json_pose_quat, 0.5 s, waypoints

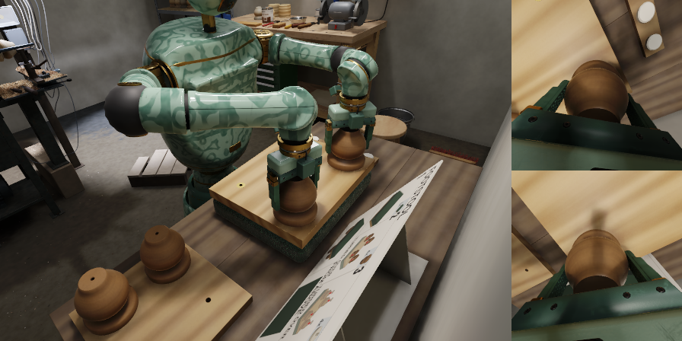R 557 -199 128, 0 1 -100, 29 96 1, 97. L 554 59 126, -1 0 -100, 69 72 0, 96. Base. Camera 847 -623 568, -56 59 -58, 75 65 -7
{"right": {"position": [0.557, -0.199, 0.128], "rotation": [0.000, 0.146, 0.989, 0.004], "gripper": 0.097}, "left": {"position": [0.554, 0.059, 0.126], "rotation": [0.003, -0.371, -0.929, 0.000], "gripper": 0.096}, "base": [0.000, 0.000, 0.000]}

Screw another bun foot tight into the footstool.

{"right": {"rotation": [-0.001, 0.622, 0.783, 0.004], "gripper": 0.087}, "left": {"rotation": [0.002, -0.791, -0.612, 0.000], "gripper": 0.087}}
